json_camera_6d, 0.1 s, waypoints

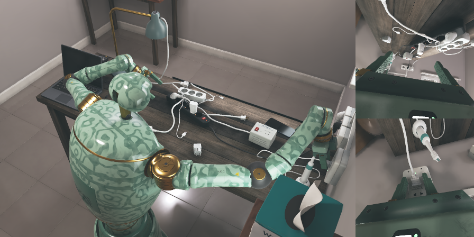R 558 162 1202, 34 79 51, 50 -61 61, 40. L -110 -149 1628, 74 61 29, 29 -67 68, 110. Base. Camera 2029, -2 -72 -70
{"right": {"position": [0.558, 0.162, 1.202], "rotation": [-0.794, -0.050, 0.605, 0.503, -0.612, 0.610], "gripper": 0.040}, "left": {"position": [-0.110, -0.149, 1.628], "rotation": [-0.608, 0.424, 0.672, 0.286, -0.672, 0.683], "gripper": 0.110}, "base": [0.000, 0.000, 0.000]}

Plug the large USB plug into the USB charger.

{"right": {"position": [0.558, 0.162, 1.202], "rotation": [-0.797, -0.049, 0.602, 0.500, -0.612, 0.613], "gripper": 0.040}, "left": {"position": [-0.110, -0.149, 1.628], "rotation": [-0.605, 0.430, 0.670, 0.279, -0.673, 0.685], "gripper": 0.110}, "base": [0.000, 0.000, -0.001]}
